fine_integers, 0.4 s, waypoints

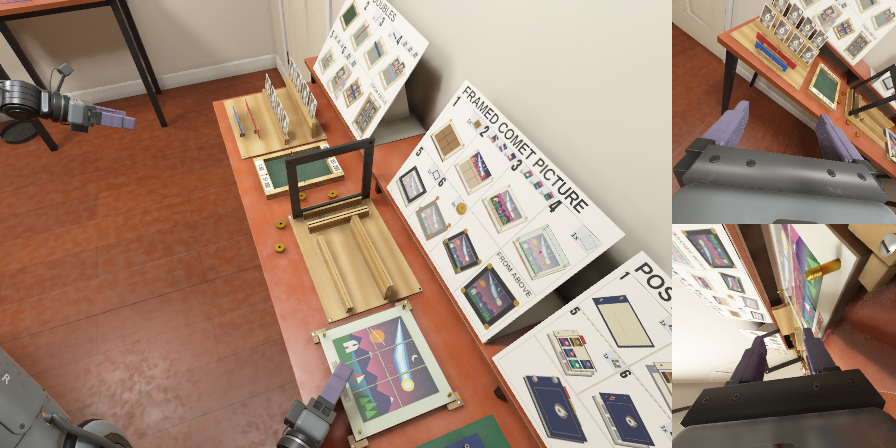R 353 -486 57, 95 28 -16, -19 9 -98, 52. L 394 327 172, 80 -26 -53, -8 -94 34, 94. Base. Camera 182 -654 807, 44 45 -78, 71 -70 -1
35289,-48587,5650,-13644,11801,-8317,5184,39405,32675,17190,24816,1210,12798,9400,0,0,0

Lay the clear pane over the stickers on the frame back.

35429,-48645,5130,-13757,12367,-7739,5171,39448,32686,17228,24817,1209,12798,9400,13,-5,0
